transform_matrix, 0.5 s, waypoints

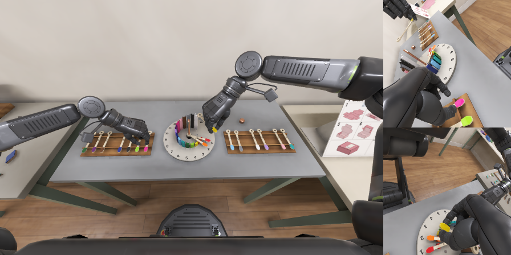R 382 -85 1021, -1 -1 -100, -52 85 0, 2, tips 15 35 124, 16 61 125, 6 44 66, -10 40 60, -20 38 55. L 385 214 921, 0 -1 -100, -3 100 -1, 9, tips 15 -30 124, 15 -64 125, 7 -43 74, -9 -40 65, -21 -39 60. Base. Head 0 49. Camera 86 1 1390, 63 0 -77, 0 -100 0
right matrix: -0.851 -0.525 -0.006 0.382 -0.525 0.851 -0.009 -0.085 0.009 -0.004 -1.000 1.021; gripper: 0.002; thumb: 0.015 0.035 0.124; index: 0.016 0.061 0.125; middle: 0.006 0.044 0.066; ring: -0.010 0.040 0.060; little: -0.020 0.038 0.055
left matrix: -0.999 -0.034 0.003 0.385 -0.034 0.999 -0.006 0.214 -0.003 -0.006 -1.000 0.921; gripper: 0.009; thumb: 0.015 -0.030 0.124; index: 0.015 -0.064 0.125; middle: 0.007 -0.043 0.074; ring: -0.009 -0.040 0.065; little: -0.021 -0.039 0.060
base: 0.000 0.000 0.000
head: -0.003 0.849

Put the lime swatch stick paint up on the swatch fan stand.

right matrix: -0.838 -0.546 -0.001 0.379 -0.546 0.838 0.002 -0.038 -0.001 0.002 -1.000 1.011; gripper: 0.000; thumb: 0.017 0.047 0.120; index: 0.018 0.050 0.122; ring: -0.010 0.040 0.059
left matrix: -0.999 0.047 -0.001 0.382 0.047 0.999 -0.006 0.252 0.001 -0.006 -1.000 0.899; little: -0.021 -0.039 0.059
head: -0.002 0.846
